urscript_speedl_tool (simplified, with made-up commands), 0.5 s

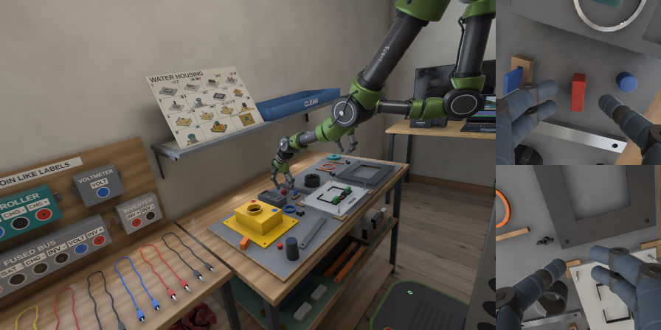R 433 413 1126, 0 100 0, 52 0 -85, 23, tips 0 -21 145, 12 20 147, -12 20 146. L 95 534 1046, 3 100 -2, -79 4 61, 41, tips 0 29 145, 12 -28 147, -12 -29 146. Base. Camera 586, -5 35 94, 99 16 0

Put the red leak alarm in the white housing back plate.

right: speedl(in_tool([0.000, 0.000, 0.000, 0.00, 0.00, 0.00]), a=5)
right: rq_move(207)
right: set_thumb([0.000, 0.000, 0.000])
right: set_index([0.000, 0.000, 0.000])
right: set_middle([0.000, 0.000, 0.000])
left: speedl(in_tool([-0.001, -0.001, 0.014, 0.00, 0.00, -0.01]), a=5)
left: rq_move(203)
left: set_thumb([0.000, -0.011, 0.000])
left: set_index([0.000, 0.014, 0.000])
left: set_middle([0.000, 0.011, 0.000])
set_base([0.000, 0.000, 0.000])
